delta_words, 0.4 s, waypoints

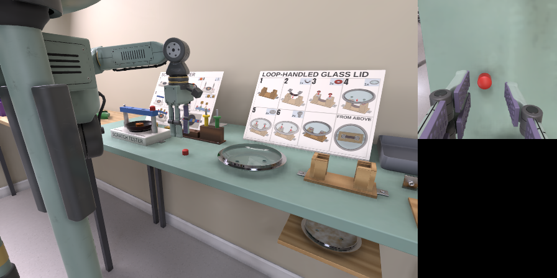R -95 191 691, 0 100 1, 56 -1 83, 38. Base. Camera 274, 0 31 95, 100 2 0

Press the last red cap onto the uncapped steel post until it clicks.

R right 11 down 29 near 12 tipaway 0 B500500500
